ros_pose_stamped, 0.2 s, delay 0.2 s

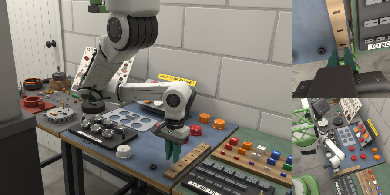R 482 -56 72, 0 0 -100, 1 -100 0, 18. Base. Camera -261 -526 613, 73 58 -35, 63 -78 2
pose: {position: {x: 0.4821, y: -0.0558, z: 0.0723}, orientation: {x: 1.000, y: 0.006, z: 0.001, w: 0.001}}
gripper: {position: 0.0179}
base: {forward: 0.0000, left: 0.0000, turn_left: 0.000}

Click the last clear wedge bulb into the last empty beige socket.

pose: {position: {x: 0.4861, y: 0.0243, z: 0.0991}, orientation: {x: 1.000, y: 0.007, z: 0.000, w: 0.001}}
gripper: {position: 0.0004}
base: {forward: 0.0001, left: -0.0001, turn_left: 0.000}
